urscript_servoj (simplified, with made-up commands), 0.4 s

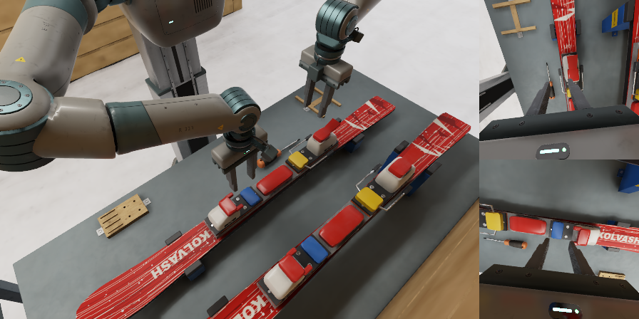R joints 91 34 -111 114 82 -71 -98, 526 -143 178, 0 0 -100, 0 -100 0, 50. L joints 91 39 -102 122 85 -80 -6, 498 157 238, 0 0 -100, 100 0 0, 46. Torso joints 893. Base. Camera 833 -361 801, -48 33 -81, 62 78 -4
right: servoj([1.5889, 0.5880, -1.9379, 1.9946, 1.4279, -1.2390, -1.7178])
right: rq_move(155)
left: servoj([1.5958, 0.6724, -1.7802, 2.1328, 1.4780, -1.4002, -0.1020])
left: rq_move(164)
set_torso([0.893])
set_base([0.000, 0.000, 0.0000])

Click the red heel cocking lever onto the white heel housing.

right: servoj([1.6325, 0.6116, -1.9160, 2.0415, 1.4679, -1.2710, -1.7087])
set_base([0.000, 0.000, 0.0001])
